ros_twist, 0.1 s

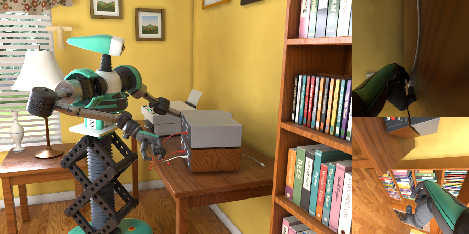R 455 -310 929, 43 -52 -74, 76 65 -1, 12, tips 17 28 107, 17 66 108, 7 43 75, -10 40 66, -21 39 60. L 491 691 763, -36 66 -66, -87 -49 -1, 2, tips 17 -34 106, 18 -59 108, 7 -43 74, -10 -41 65, -21 -39 59. Base. Camera 946 -1396 1380, -34 92 -22, 94 35 0

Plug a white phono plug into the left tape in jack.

right_twist: {linear: {x: 0.000, y: 0.000, z: 0.000}, angular: {x: 0.00, y: 0.00, z: 0.00}}
right_gripper: {position: 0.012}
right_thumb: {thumb_x: 0.000, thumb_y: 0.000, thumb_z: 0.000}
right_index: {index_x: 0.000, index_y: 0.000, index_z: 0.000}
right_middle: {middle_x: 0.000, middle_y: 0.000, middle_z: 0.000}
right_ring: {ring_x: 0.000, ring_y: 0.000, ring_z: 0.000}
right_little: {little_x: 0.000, little_y: 0.000, little_z: 0.000}
left_twist: {linear: {x: 0.000, y: 0.000, z: 0.000}, angular: {x: 0.00, y: 0.00, z: 0.00}}
left_gripper: {position: 0.000}
left_thumb: {thumb_x: 0.000, thumb_y: 0.000, thumb_z: 0.000}
left_index: {index_x: 0.000, index_y: 0.000, index_z: 0.000}
left_middle: {middle_x: 0.000, middle_y: 0.000, middle_z: 0.000}
left_ring: {ring_x: 0.000, ring_y: 0.000, ring_z: 0.000}
left_little: {little_x: 0.000, little_y: 0.000, little_z: 0.000}
cmd_vel: {linear: {x: 0.000, y: 0.000}, angular: {z: 0.00}}
